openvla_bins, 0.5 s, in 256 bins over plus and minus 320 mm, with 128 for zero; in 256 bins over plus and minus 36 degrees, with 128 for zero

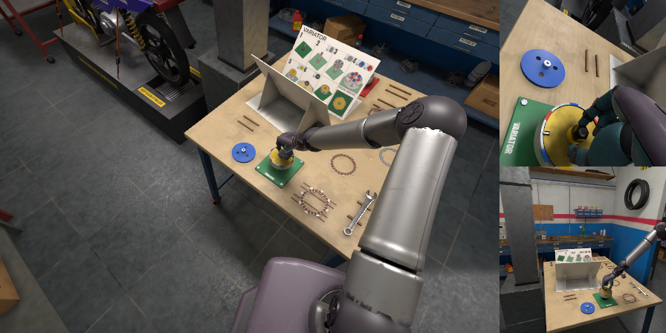R 135 -51 980, 0 53 85, -50 -74 46, 13, tips 16 28 124, 15 70 126, 7 43 74, -10 40 66, -21 39 60. Base. Camera 911, 0 -53 -85

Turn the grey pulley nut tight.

117 128 128 128 128 128 28 128 128 128 128 128 128 128 128 128 128 128 128 128 128 128 128 128 128
